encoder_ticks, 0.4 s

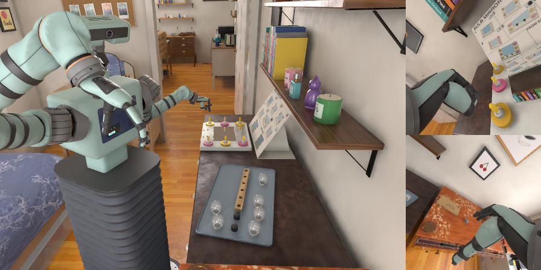R joints 97 89 -49 100 131 -115 75, 452 -330 494, 0 0 -100, 100 0 0, 81, tips 13 -10 103, 18 89 104, 3 90 105. L joints -33 25 74 102 74 -64 10, 66 739 121, 26 23 -94, -52 -79 -33, 0, tips 20 -39 68, 14 -44 106, 5 -37 64. Torso joints 301. Base. Camera 810 -661 713, -44 79 -43, 88 48 -2
3154,3058,1495,3186,3542,735,2901,81,13,-10,103,18,89,104,3,90,105,1669,2327,2885,3204,2893,1319,2167,0,20,-39,68,14,-44,106,5,-37,64,301,0,0,2048

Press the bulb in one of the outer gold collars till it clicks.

3155,3058,1495,3186,3542,735,2901,81,13,-10,103,18,89,104,3,90,105,1656,2346,2873,3124,3040,1335,1984,0,19,-38,68,14,-40,105,5,-36,62,301,0,0,2048
